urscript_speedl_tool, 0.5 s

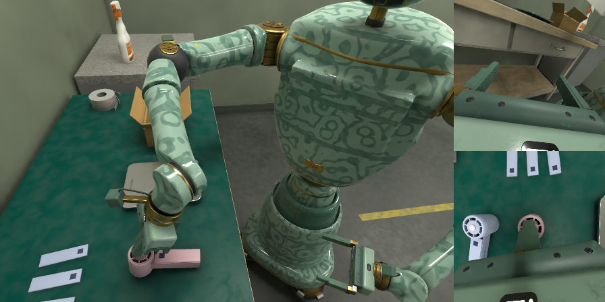R -166 501 239, -47 87 -18, -36 -1 93, 0. L 297 674 310, -92 7 38, 37 -9 93, 110. Camera 1404, 2 67 74, 100 -4 0

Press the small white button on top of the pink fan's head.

speedl(in_tool([0.021, 0.000, -0.037, 0.00, 0.00, 0.00]), a=5) # right
rq_move(254) # right
speedl(in_tool([0.000, 0.000, 0.000, 0.00, 0.00, 0.00]), a=5) # left
rq_move(0) # left
